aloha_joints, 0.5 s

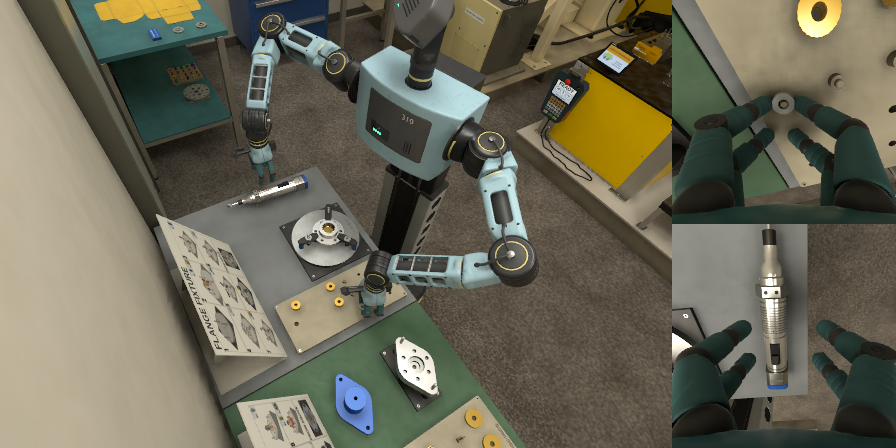R joints 48 94 -72 132 -105 70 -29, 317 -349 101, 0 0 -100, -36 -93 0, 59, tips 19 -38 131, 19 38 131, -19 37 131, -19 -38 131. L joints 80 52 -114 111 -109 62 -63, 391 202 15, 0 0 -100, -62 -78 0, 18, tips 18 16 131, 19 -18 131, -19 -18 131, -19 12 131. Torso joints 805. Base. Camera 845 428 1079, -45 -38 -81, -69 72 5
[1.390, 0.900, -1.997, 1.938, -1.911, 1.090, -1.095, 0.16, 0.018, 0.016, 0.131, 0.019, -0.018, 0.131, -0.019, -0.018, 0.131, -0.019, 0.012, 0.131, 0.843, 1.642, -1.264, 2.296, -1.824, 1.229, -0.499, 0.53, 0.019, -0.038, 0.131, 0.019, 0.038, 0.131, -0.019, 0.037, 0.131, -0.019, -0.038, 0.131, 0.805, 0.000, 0.000, 0.000]

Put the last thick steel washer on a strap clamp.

[1.393, 0.900, -1.995, 1.940, -1.907, 1.093, -1.094, 0.00, 0.019, 0.006, 0.127, 0.019, -0.001, 0.125, -0.019, 0.000, 0.124, -0.019, -0.005, 0.124, 0.843, 1.643, -1.264, 2.296, -1.823, 1.229, -0.500, 0.53, 0.018, -0.038, 0.131, 0.019, 0.038, 0.131, -0.019, 0.038, 0.131, -0.019, -0.038, 0.131, 0.805, 0.000, 0.000, 0.000]
